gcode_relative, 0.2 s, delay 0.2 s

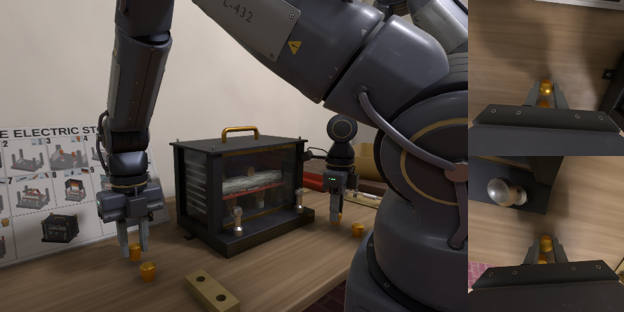R 352 -128 36, 0 0 -100, 28 -96 0, 26. L 515 332 36, 0 0 -100, -1 -100 0, 26. Base. Camera -1 492 311, 77 -62 -18, -63 -78 -1

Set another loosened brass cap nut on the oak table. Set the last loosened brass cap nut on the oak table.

T1 G91 G1 X-0.2 Y0.5 Z-5.8 A0.0 B0.0 C0.0 S0.3
T2 G91 G1 X-0.2 Y-0.3 Z-6.1 A0.0 B0.0 C0.0 S0.3
